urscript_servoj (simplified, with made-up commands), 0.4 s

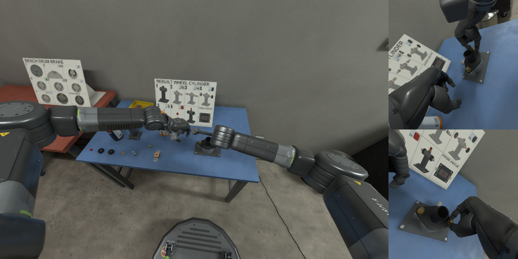R joints 71 23 -81 100 27 -88 86, 537 -49 63, 0 0 -100, 98 -18 0, 0, tips 10 38 124, 18 57 126, 6 45 63, -10 43 56, -22 42 51. L joints 99 43 -112 101 68 -33 27, 540 122 84, 0 -1 -100, -73 69 -1, 20, tips 15 -22 124, 15 -71 126, 6 -44 74, -9 -40 66, -21 -39 60. Torso joints 179. Base. Head 7 40. Camera 162 11 612, 63 9 -77, 12 -99 -2
right: servoj([1.2422, 0.4034, -1.4221, 1.7466, 0.4650, -1.5337, 1.4963])
right: rq_move(255)
right: set_thumb([0.010, 0.038, 0.124])
right: set_index([0.018, 0.057, 0.126])
right: set_middle([0.006, 0.045, 0.063])
right: set_ring([-0.010, 0.043, 0.056])
right: set_little([-0.022, 0.042, 0.051])
left: servoj([1.7208, 0.7550, -1.9461, 1.7617, 1.1803, -0.5791, 0.4697])
left: rq_move(202)
left: set_thumb([0.015, -0.022, 0.124])
left: set_index([0.015, -0.071, 0.126])
left: set_middle([0.006, -0.044, 0.074])
left: set_ring([-0.009, -0.040, 0.066])
left: set_little([-0.021, -0.039, 0.060])
set_torso([0.179])
set_base([0.000, 0.000, 0.0000])
set_head([0.1185, 0.7063])

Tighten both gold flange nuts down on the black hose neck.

right: servoj([1.2739, 0.4096, -1.4317, 1.7601, 0.4971, -1.5454, 1.5010])
right: rq_move(249)
right: set_thumb([0.010, 0.035, 0.123])
right: set_index([0.018, 0.060, 0.125])
right: set_ring([-0.011, 0.043, 0.056])
left: servoj([1.7060, 0.7396, -1.9293, 1.7928, 1.0295, -0.6456, 0.6972])
left: rq_move(237)
left: set_thumb([0.016, -0.032, 0.123])
left: set_index([0.016, -0.059, 0.124])
left: set_middle([0.006, -0.044, 0.072])
left: set_ring([-0.009, -0.040, 0.064])
left: set_little([-0.021, -0.040, 0.058])
set_base([0.000, 0.000, 0.0002])
set_head([0.1159, 0.7071])
